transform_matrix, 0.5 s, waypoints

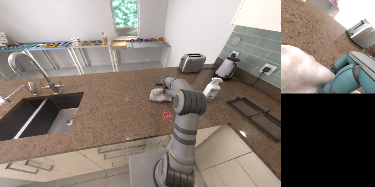R 591 -159 73, 0 0 -100, 81 -58 0, 7, tips 9 23 105, 18 41 105, 4 44 106. Base. Head -9 43. Camera 22 145 619, 72 -12 -68, -16 -99 0
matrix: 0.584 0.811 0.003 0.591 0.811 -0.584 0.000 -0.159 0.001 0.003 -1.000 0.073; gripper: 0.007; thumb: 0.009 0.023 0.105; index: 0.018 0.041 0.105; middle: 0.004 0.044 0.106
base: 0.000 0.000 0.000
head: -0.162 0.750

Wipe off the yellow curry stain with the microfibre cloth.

matrix: 0.583 0.812 0.002 0.515 0.812 -0.583 0.002 -0.240 0.003 0.001 -1.000 0.124; gripper: 0.000; thumb: 0.017 0.061 0.087; index: 0.015 0.018 0.091; middle: 0.004 0.031 0.099
